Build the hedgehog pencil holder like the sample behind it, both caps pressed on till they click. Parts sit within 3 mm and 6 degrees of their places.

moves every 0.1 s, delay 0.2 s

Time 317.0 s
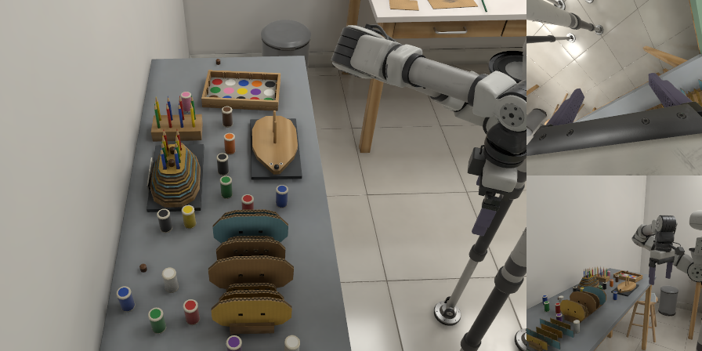C547 R595690408500600500467500406110e545655480

hold
R500497500
R500490500e500491500
R500482500e500482500
R500475500e500475500
R500473500e501475500
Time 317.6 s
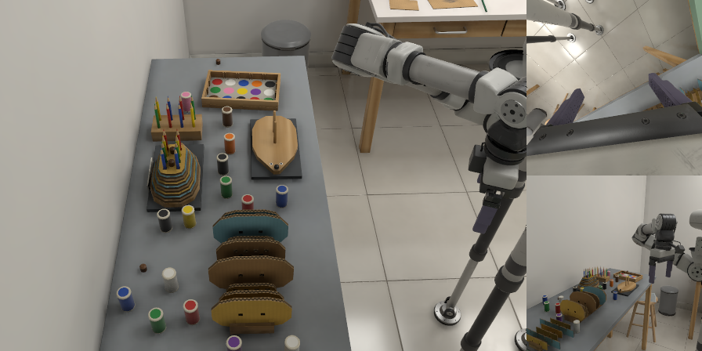C547 R595686408500600500467500406110e545651480

R500475500e501477500
R500480500e500480500
R500488500e498484500
hold
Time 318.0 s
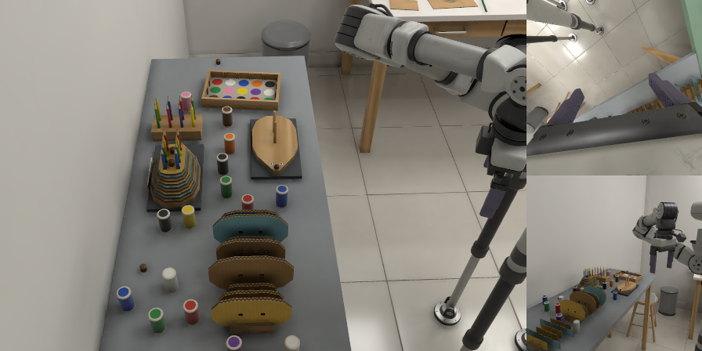C547 R595676408500600500467500406110e546642480

hold
hold
hold
hold
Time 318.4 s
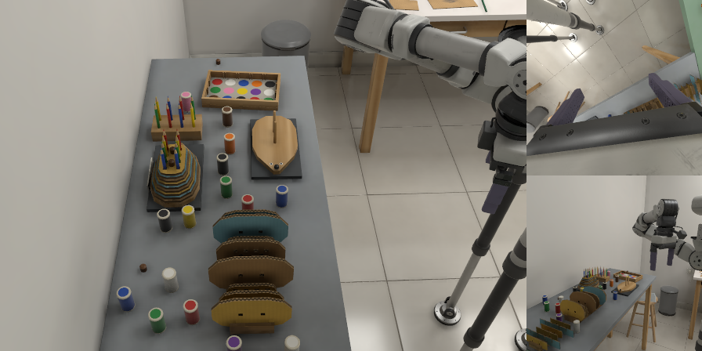C547 R595675408500600500467500406110e545640480

R497499509500503500500
R493500520500506500500
R490500532500509500500
R488500539500511500500
R485499546500514500500
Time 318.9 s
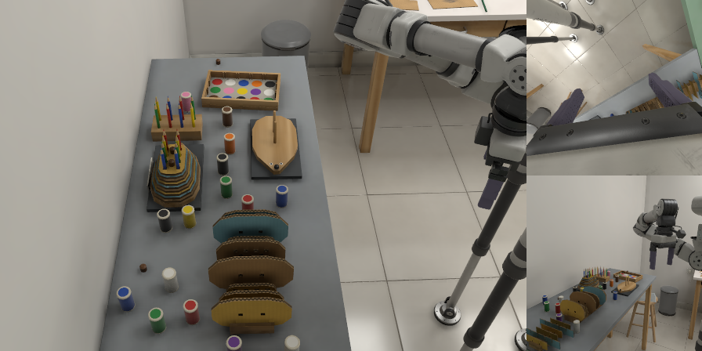C547 R594675413500600500462500407110e545641488

R483500549500515500500e519503568
R485500547501514500500e524501565
R487500541501512500500e528498558
R490500531500509500500e527498546
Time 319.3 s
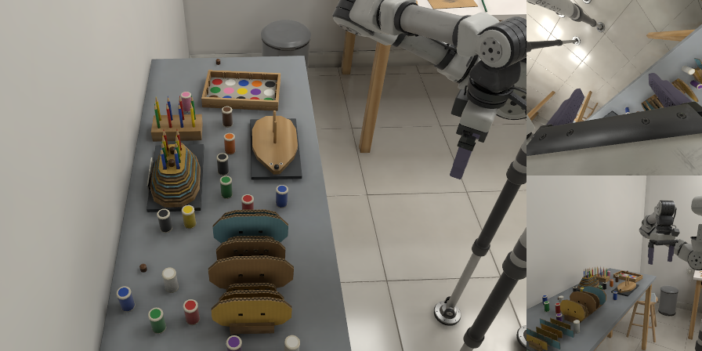C547 R588675432500600500445500416110e552643513

R492500523500506500500e522498533
R496500512501503500500
R498499504
hold
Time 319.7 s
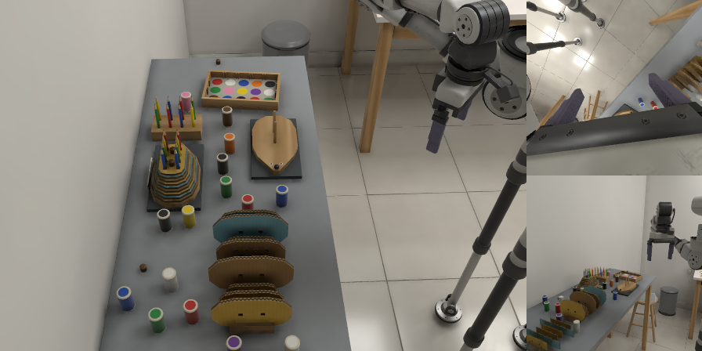C547 R584675443500600500436500423110e560643527

R500500500500500500500
hold
B498500504
B492499515
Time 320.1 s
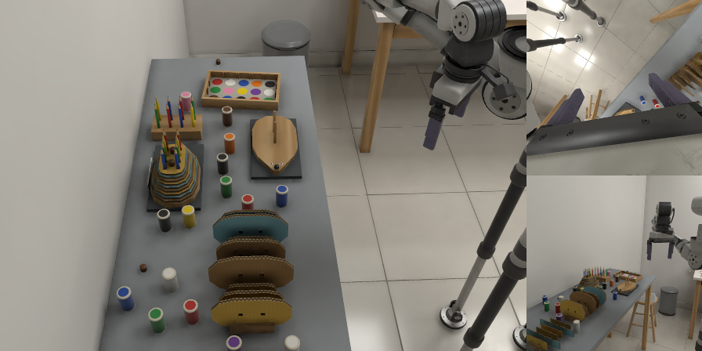C547 R584675444500600500436500423110e560643527

B484497532
B476494549
R502499499 B470492561
B467491568
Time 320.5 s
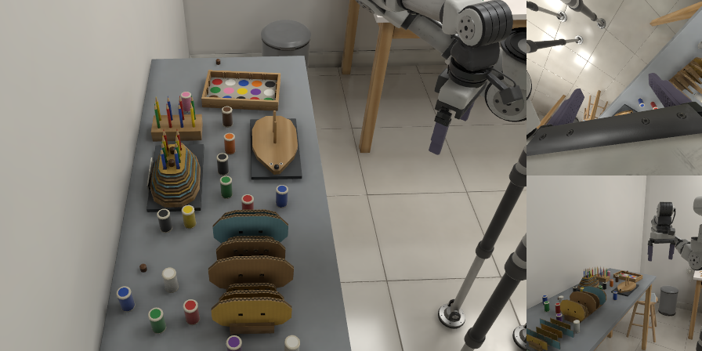C547 R589675438500600500440500420110e561643516

B466492570
B467492568
B471493560
B477494547
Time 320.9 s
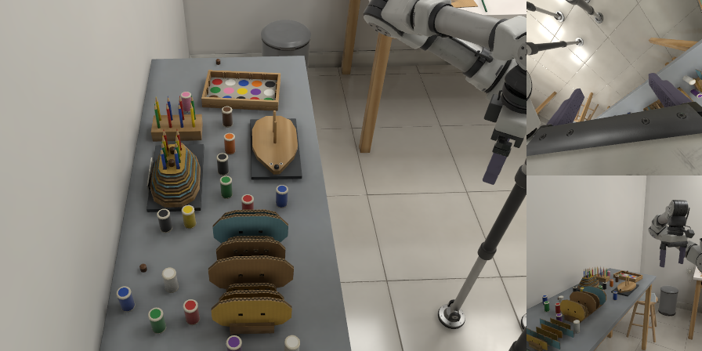C547 R608675419500600500456500410110e565643490

B485497531
B493499514
hold
hold
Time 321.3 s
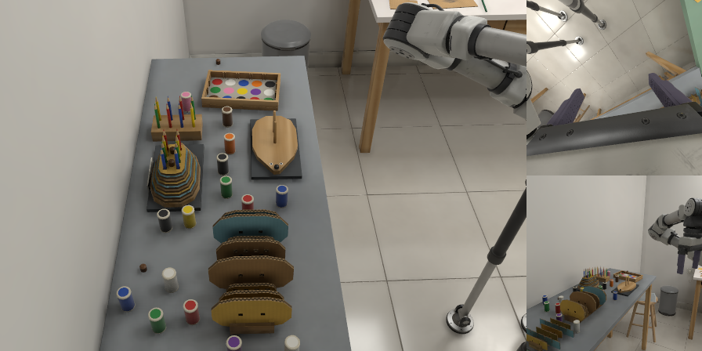C547 R622675409500600500467500405110e570643477

hold
hold
hold
hold
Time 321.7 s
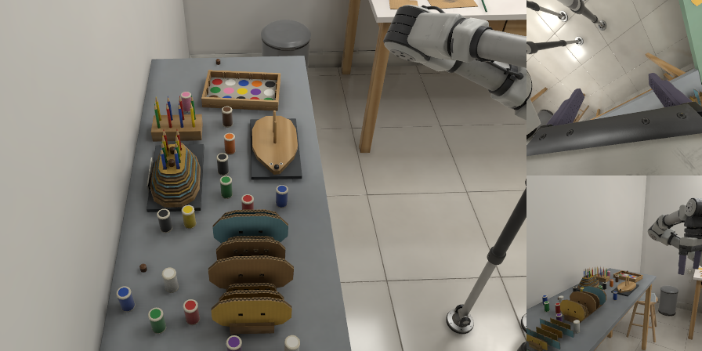C547 R622675409500600500467500405110e570643478

R501500500500500498500
R503501499499499496500e500503504
R506501497499498493500e500503506
R508501496498497490500e501504508
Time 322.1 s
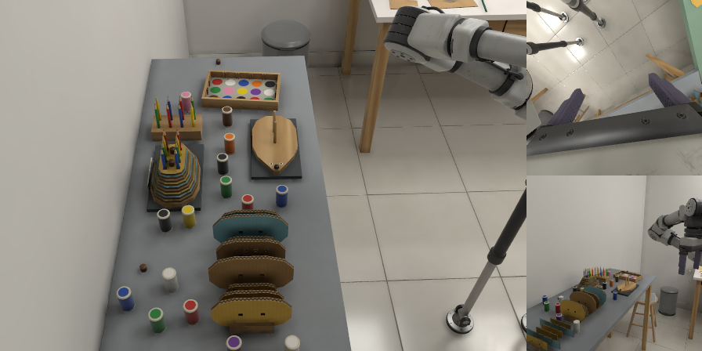C547 R622675409502600500468501405110e570644478

R510500494497496486500e501506512
R511499492495496483500e502508516
R512497489493496480500e503509518
R512493486490497478500e503512520
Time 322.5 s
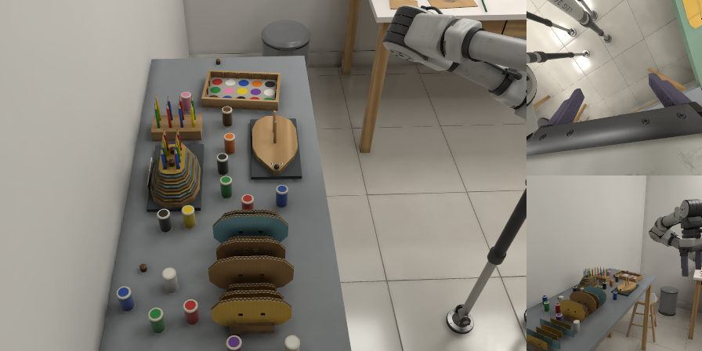C547 R626675406520598496473502404110e570646482

R511488483487498476500e504514522
R507483479484499475500e506513525
R501477475480502474500e508515527
R492471472476505474500e509519530
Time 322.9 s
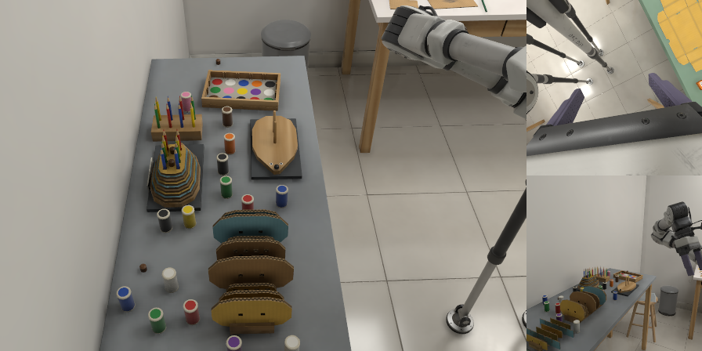C547 R630671400550584482476494403110e572651491

R481466470472509475500e512519531
R467461468469513476500e514519532
R450459469467519478500e516522533
R431459474466525481500e519523534
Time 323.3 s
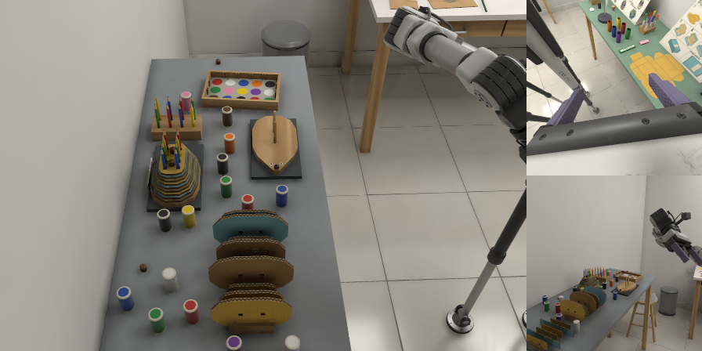C547 R624657388571550449459470414110e577658503

R412461483466532484500e522525534
R394467495469538487500e525524534
R378477508473544490500e526522531
R367491523478548491500
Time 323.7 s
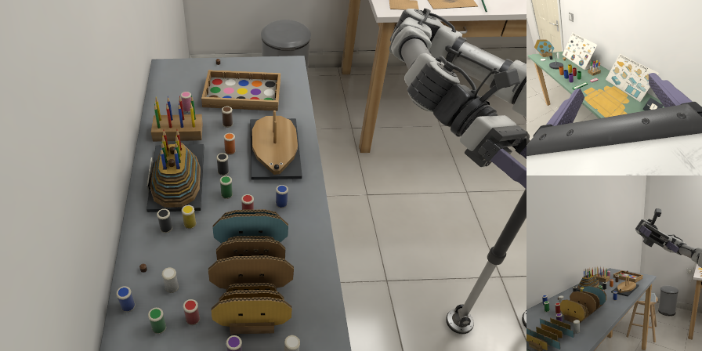C547 R590642380547502412423452458110e585667516

R364505537484550491500e523521523
R367518546491549488500e518511516
R375529547498546485500e510504508
R389536540501541481500
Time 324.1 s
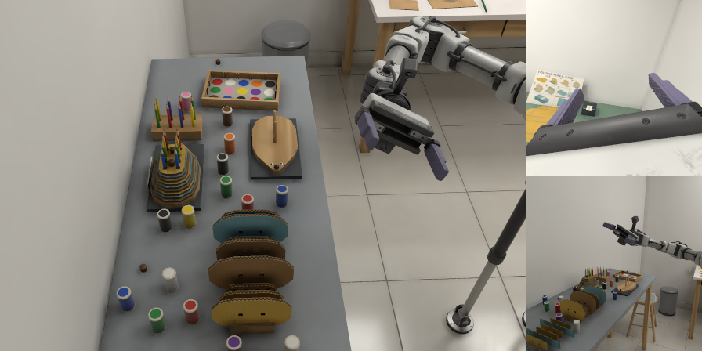C547 R537642393481478404412461526110e594675525

R404537525502536478500e483496486
R421534505502530475500e471494473
R437531485502525472500
R451525470502521472500e458483450
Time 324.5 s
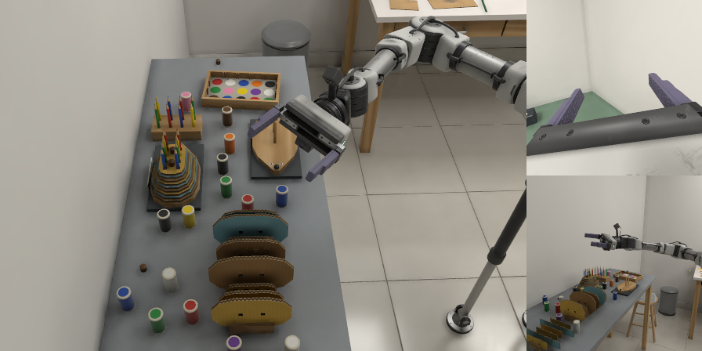C547 R497657405433493426428484568110e589675520

R464523463502520473500e460483445
R475523461502519473500e464485442
R485523463503518473500e470483442
R494524465505517473500e475484441
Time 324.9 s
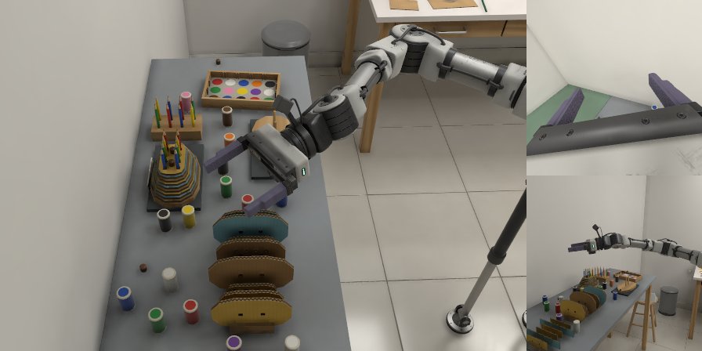C547 R480668393418524448448506585110e574669501

R502526470507516473500e480485442
R507528478509515472500e485486444
R510529490510514471500e489489449
R512530503511513471500e493494458
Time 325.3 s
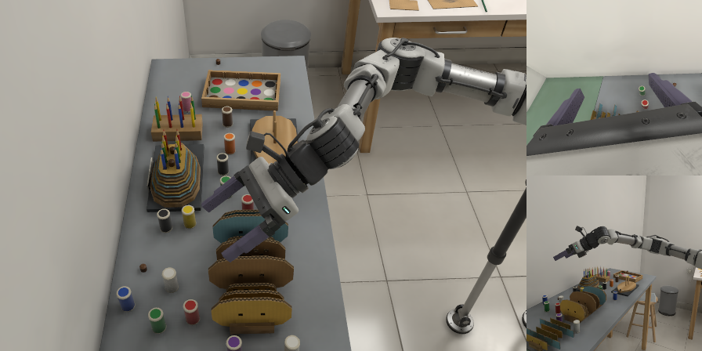C547 R479679382424558470473513595110e565663478

R512529515511511472500
R510527525510508474500
R509525531509506475500
R508522534507505477500
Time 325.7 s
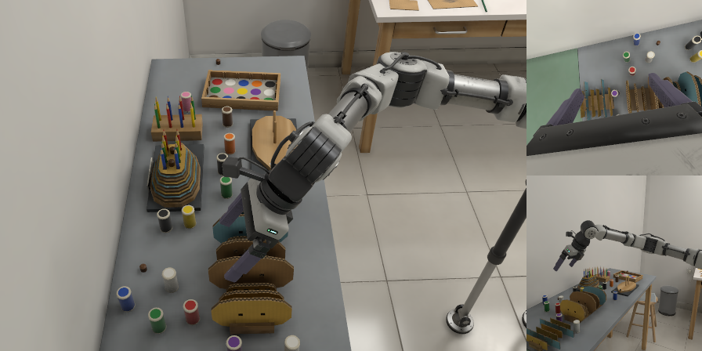C547 R483690387450586491491506599110e563661464

R508520534505504479500
R507516533504503481500
R508514529502502483500
R508511524501501485500
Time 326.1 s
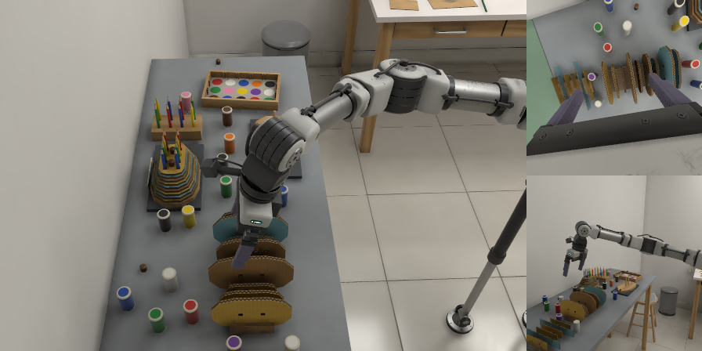C547 R486698400478597500498500600110e562663462

R507509521500500488500
R505506516500500490500
R504505512500500493500
R503503507500500495500
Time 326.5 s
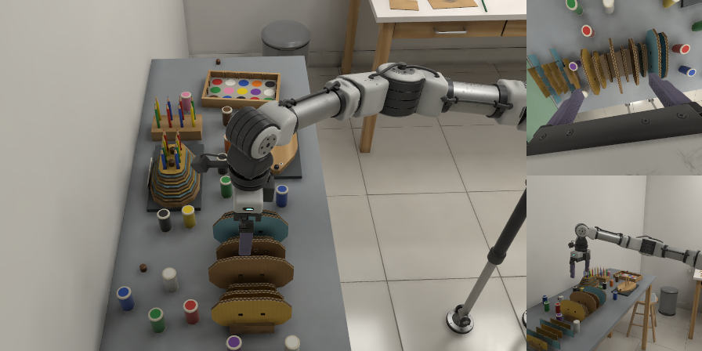C547 R489702409495600500498500600110e562665462

R502501504
hold
R500500500
hold
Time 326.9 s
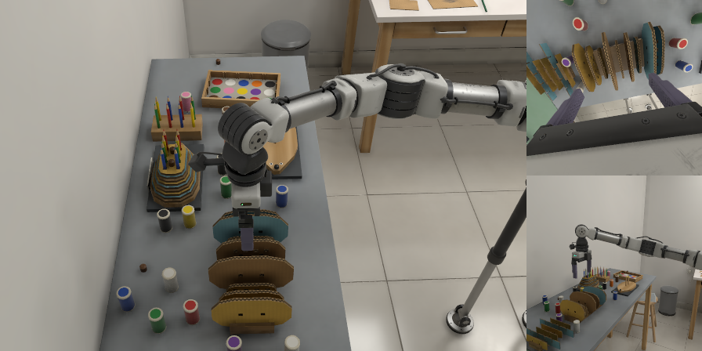C547 R490703411500600500498500600110e562665462

hold
R500507500500500500460
R500515501500501500460
R500519501500501500460
R500516500500500500460
R500509500500500500460
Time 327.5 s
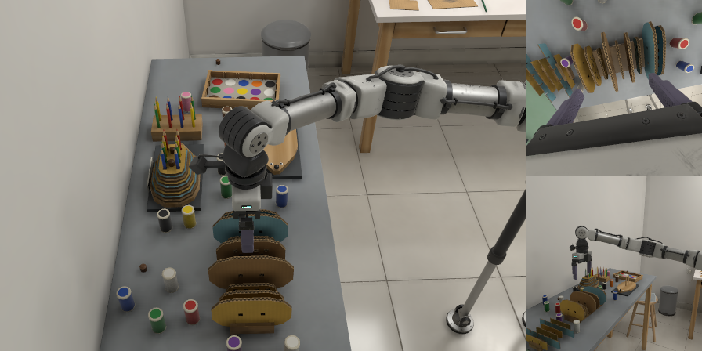C547 R490707411500600500499500600099e562668463

R500504500500500500460
R500501500500500500460
R500500500500500500460
R500500500500500500460
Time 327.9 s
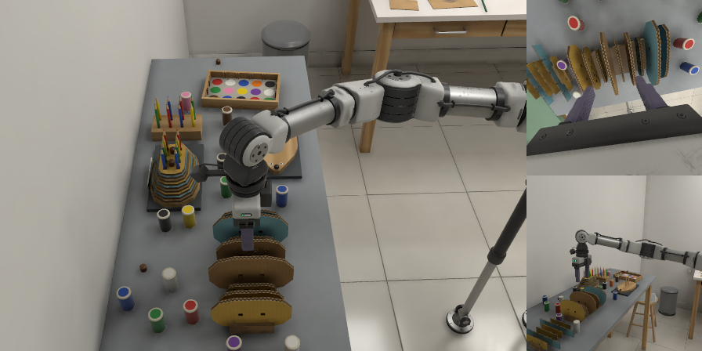C547 R490710411500600500499500600070e562669463

hold
hold
R500500500500500500463
hold
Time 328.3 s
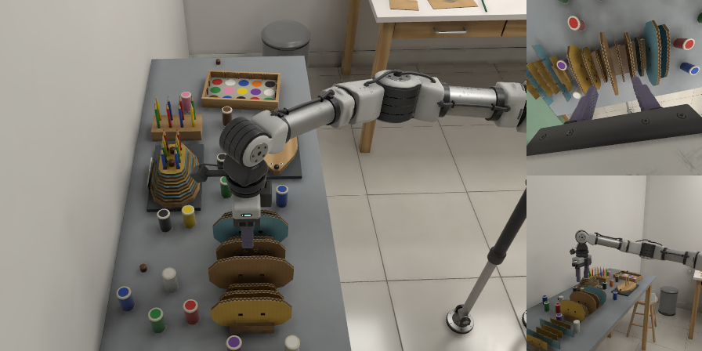C547 R490710411500600500499500600045e562669463

hold
hold
R501510498
R502521496500500499500e501508502
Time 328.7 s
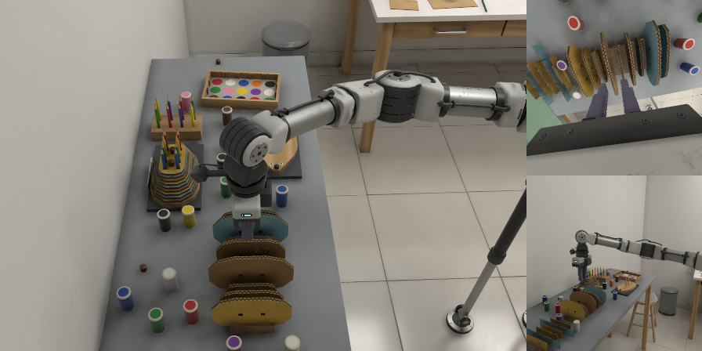C547 R490710411500600500499500600022e562669463

R503531494
R503532494
R503531495
R501527498
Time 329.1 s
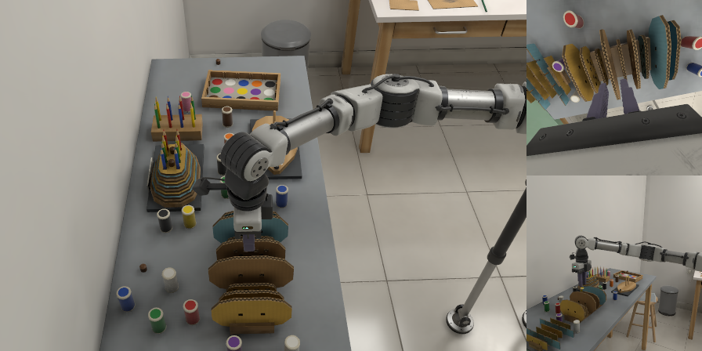C547 R491720409501600500499500600022e562674463

R500523499
R500519500500499500485
R501512500
R500505500
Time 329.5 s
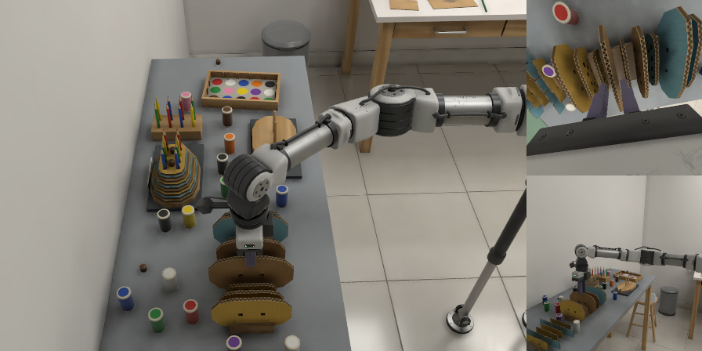C547 R491730408501600500498500600022e562680464

hold
R500500500
hold
hold
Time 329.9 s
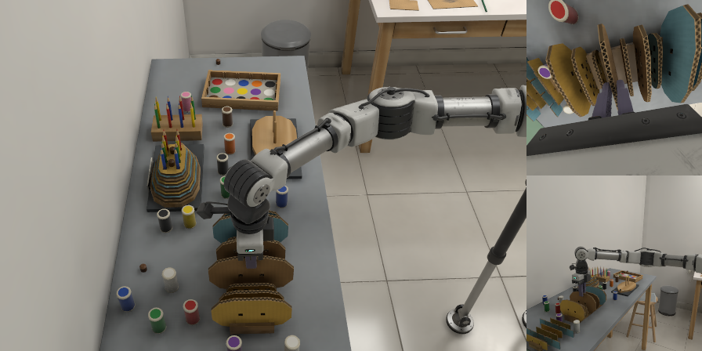C547 R491731408501600500498500600007e562681464

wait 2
R500489500
R500477500
R500463500e499478499
R500455499
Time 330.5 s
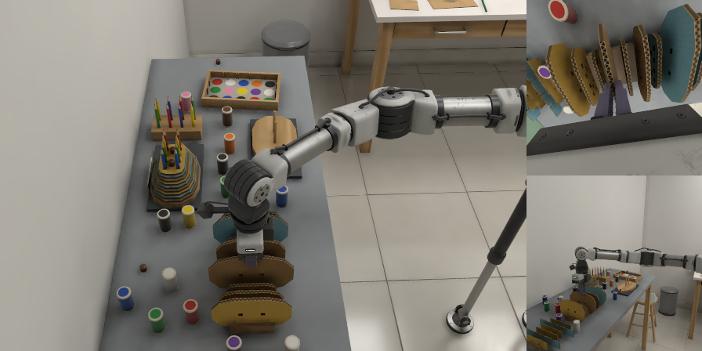C547 R491729408501600500498500600006e562679464

R500447500
R500443500
R500441502
R501443506501498502500e503467495
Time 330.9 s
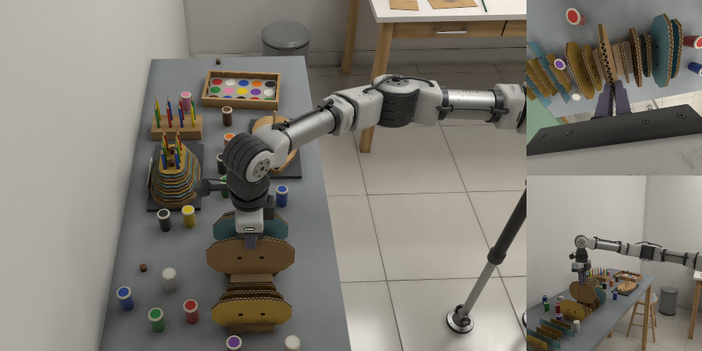C547 R491710408501600500498500600006e562668461

R503461520505494505500e505476516
R506482535509490509500e507484541
R507502544511488511500e510490555
R508510545511487511500e513495557
